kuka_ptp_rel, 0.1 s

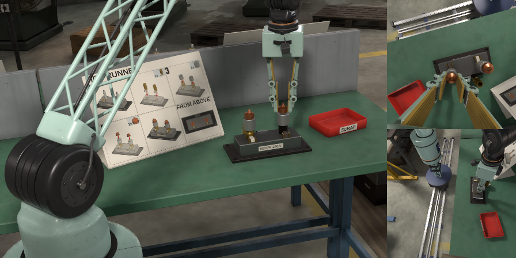R joints 51 44 86 0 50 -27, 586 -676 1001, 1 0 -100, 40 92 0, 29. Torso joints 144. Camera -969 -82 1691, 89 -17 -42, -22 -97 -7

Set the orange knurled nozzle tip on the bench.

PTP_REL {A1 0.00, A2 0.02, A3 -0.06, A4 0.05, A5 0.11, A6 -8.96}
GRIP(19.2)
